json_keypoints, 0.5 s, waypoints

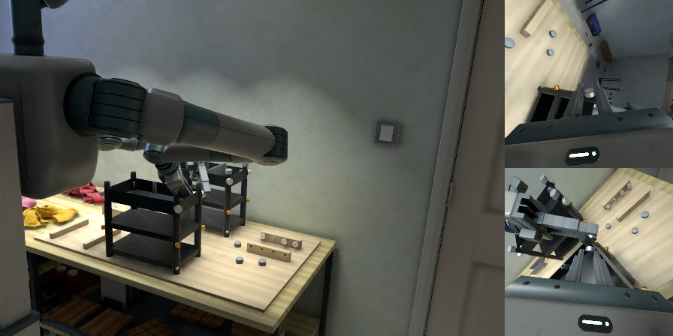R 566 -87 1028, 68 2 -73, -56 -62 -54, 24. L 613 -127 1025, -59 -61 -53, -37 -38 85, 25. Base. Camera -626 -879 1511, 87 41 -26, 44 -90 5
{"right": {"points": [484.5, -89.2, 1115.5, 578.8, -73.5, 1039.7, 554.2, -100.7, 1016.1]}, "left": {"points": [683.6, -54.2, 1089.1, 604.4, -135.7, 1044.6, 621.0, -118.5, 1006.4]}, "base": [0.0, 0.0, 0.000]}

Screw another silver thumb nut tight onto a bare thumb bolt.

{"right": {"points": [465.3, -81.6, 1123.7, 560.3, -64.7, 1049.1, 536.2, -92.0, 1025.0]}, "left": {"points": [697.1, -48.2, 1097.7, 616.1, -130.9, 1056.1, 636.2, -110.1, 1010.6]}, "base": [-0.3, -0.1, 0.000]}
